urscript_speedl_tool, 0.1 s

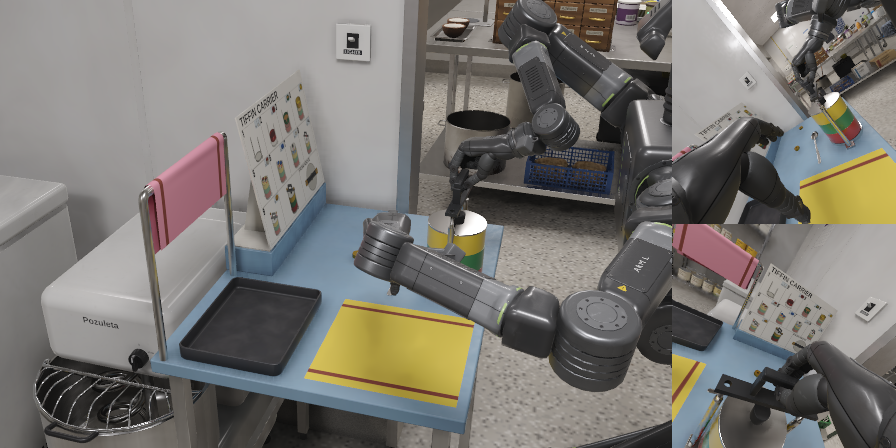R 250 592 1337, -36 93 8, -79 -35 50, 0, tips 16 44 122, 23 54 125, 5 49 123, -10 44 56, -22 42 51. L 104 614 1081, 6 86 50, -10 50 -86, 96, tips 15 12 123, 21 -106 124, 4 -106 125, -13 -107 122, -28 -104 102. Base. Camera 1642, 0 45 89, 100 0 0

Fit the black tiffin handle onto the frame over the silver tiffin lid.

speedl(in_tool([-0.005, -0.003, 0.010, 0.00, 0.00, 0.00]), a=5) # right
rq_move(255) # right
set_thumb([0.000, 0.000, 0.000]) # right
set_index([0.000, 0.000, 0.000]) # right
set_middle([0.000, 0.000, 0.000]) # right
set_ring([0.000, 0.000, 0.000]) # right
set_little([0.000, 0.000, 0.000]) # right
speedl(in_tool([0.000, 0.000, 0.000, 0.00, 0.00, 0.00]), a=5) # left
rq_move(0) # left
set_thumb([0.000, 0.000, 0.000]) # left
set_index([0.000, 0.000, 0.000]) # left
set_middle([0.000, 0.000, 0.000]) # left
set_ring([0.000, 0.000, 0.000]) # left
set_little([0.000, 0.000, 0.000]) # left
set_base([0.000, 0.000, 0.00])
